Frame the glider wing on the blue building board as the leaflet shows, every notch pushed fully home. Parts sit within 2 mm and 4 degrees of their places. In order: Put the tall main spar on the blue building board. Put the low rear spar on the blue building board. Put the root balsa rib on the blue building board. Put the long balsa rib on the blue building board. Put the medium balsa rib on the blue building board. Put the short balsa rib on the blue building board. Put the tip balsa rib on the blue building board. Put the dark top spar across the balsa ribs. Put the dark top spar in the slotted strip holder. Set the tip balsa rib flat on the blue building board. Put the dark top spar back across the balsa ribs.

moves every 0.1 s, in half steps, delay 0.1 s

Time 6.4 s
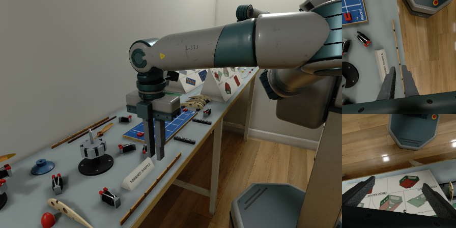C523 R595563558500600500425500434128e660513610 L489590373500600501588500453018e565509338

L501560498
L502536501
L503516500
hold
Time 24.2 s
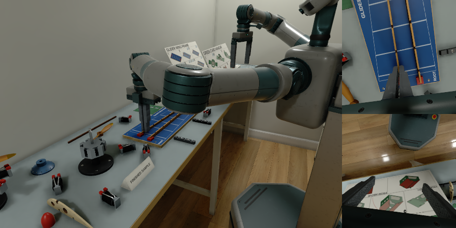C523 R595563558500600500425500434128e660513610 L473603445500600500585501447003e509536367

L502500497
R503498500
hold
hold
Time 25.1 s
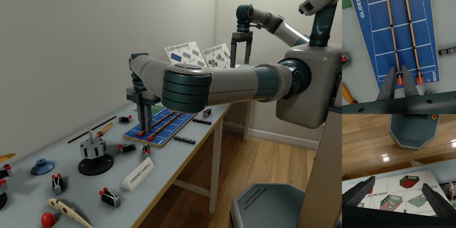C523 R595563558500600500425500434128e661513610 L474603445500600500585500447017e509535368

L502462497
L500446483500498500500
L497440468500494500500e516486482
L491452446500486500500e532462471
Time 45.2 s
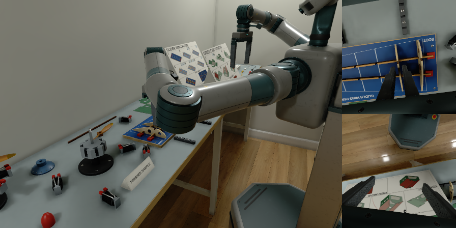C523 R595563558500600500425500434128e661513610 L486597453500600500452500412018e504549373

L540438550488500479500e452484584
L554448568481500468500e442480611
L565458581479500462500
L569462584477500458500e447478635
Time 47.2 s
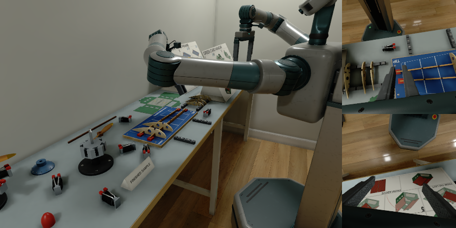C523 R605563577500600500425500434128e671513627 L517581501541588477452500412018e498537432

B513464500
B508480500
hold
hold
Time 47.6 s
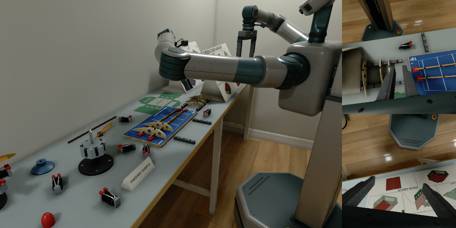C523 R611563587500600499425500434128e675513637 L522581510541588477452499412018e503537441

hold
hold
hold
hold
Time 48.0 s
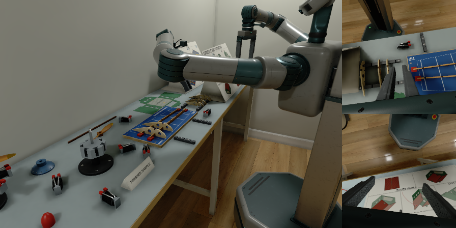C523 R610563585500600500425500434128e675513636 L521582509541588478452500412018e503537441

hold
hold
L510502513
L522506531
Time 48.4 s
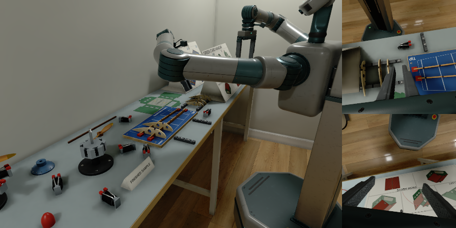C523 R610563585500600500425500434128e675513637 L521582509541588478452500412018e503537441

L537512557
L550516577
L559522591
L564526598
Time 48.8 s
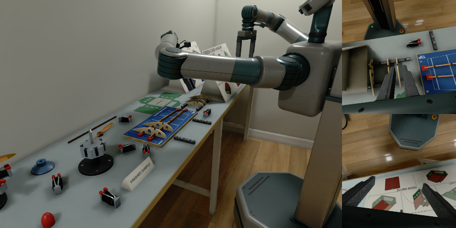C523 R610563586500600500425500434128e675513637 L529585521541588477452500412018e502537452

L563530597e500498597
L557532590
L544532568
L531528546
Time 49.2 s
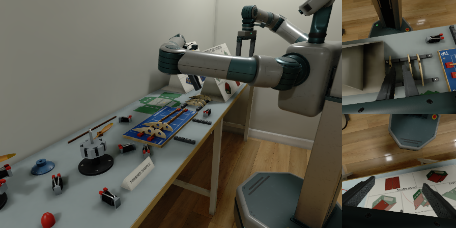C523 R610563586500600500425500434128e675513636 L537590535541588477452499412018e502536465

L516518522
hold
hold
hold
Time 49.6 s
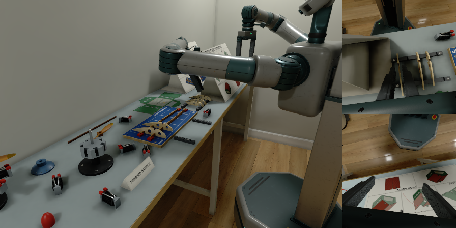C523 R610563585500600500425500434128e675513636 L540593540541588477452500412018e502538470

L503510500
L502522501
L502536501500498500500
L502540501
L501536498
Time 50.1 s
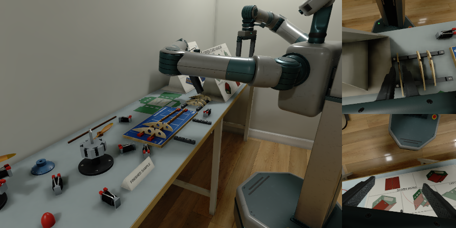C523 R610563586500600500425500434128e675513636 L540596540541588478452500412018e502539471

L501528498
hold
L503506500
hold
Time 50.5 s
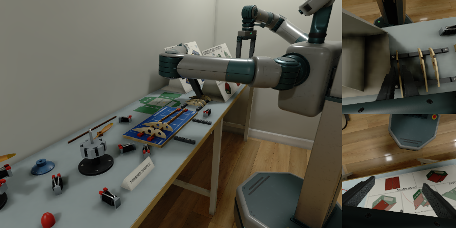C523 R610563585500600500425500434128e675513636 L540602540542588478453500412018e501542470

L503498500500500500482
hold
hold
hold
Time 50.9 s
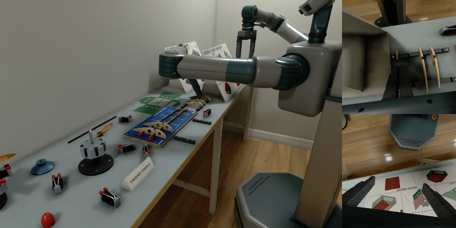C523 R610563586500600500425500434128e675513636 L540602540542588478453500412003e501543470

L501496498
L501488498
L500474497
L494456488
L486442472
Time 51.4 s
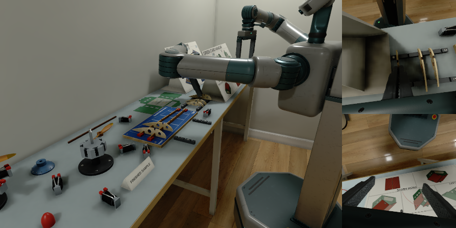C523 R610563586500600500425500434128e675513636 L540599539542588478453500412003e501541470

L469442444
L451450419e499482422
L438466399500500500500
L432480390
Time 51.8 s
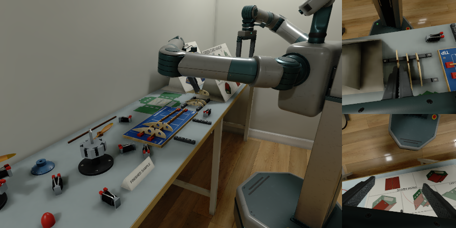C523 R610563586500600500425500434128e675513636 L534591530542588478453501412003e501539462

L431490389
L432494390
L432496390
L434498388
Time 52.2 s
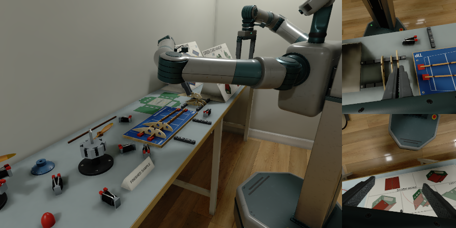C523 R610563585500600500425500434128e675513637 L522589511542588479453501412003e502540443

L432498387e519508417
L432498387e523502420
L432498390e525486426
L432500390499502502500e529474427
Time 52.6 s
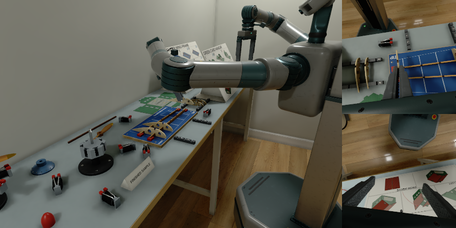C523 R610563585500600500425500434128e675513637 L508589489542588479453501412003e507541424

L432504390e529466437
L435510394e529476442
L444518408e521486458
L455526427
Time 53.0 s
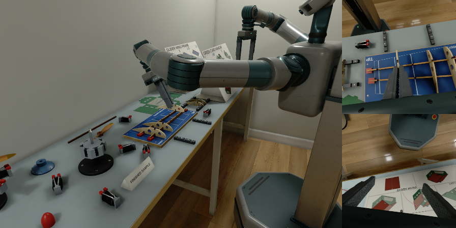C523 R610563585500600500425500434128e675513637 L497591471542588479453501412003e512537413

L473532455
L487530480
L498520496
hold
